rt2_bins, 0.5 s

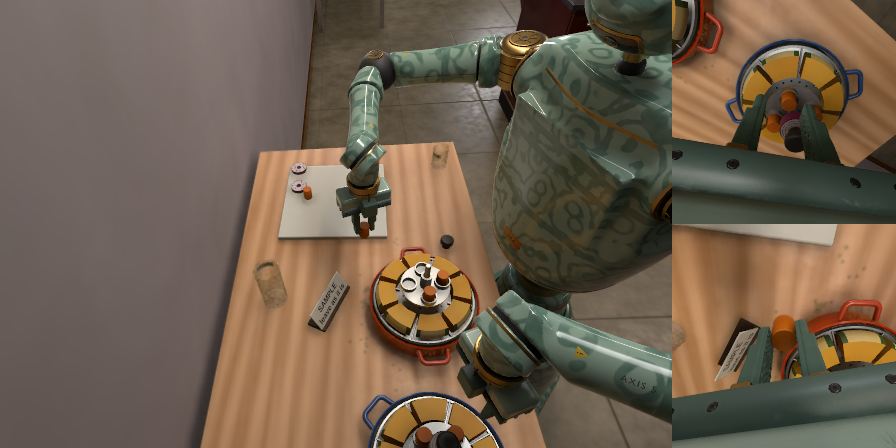R 447 -142 149, 1 0 -100, -100 0 -1, 24. L 420 301 227, 0 0 -100, -3 100 0, 36. Base. Camera 648 454 867, -15 -65 -75, -95 30 -7

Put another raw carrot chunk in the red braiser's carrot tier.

0 77 204 150 127 127 132 206 128 128 128 128 128 128 172 128 128 128
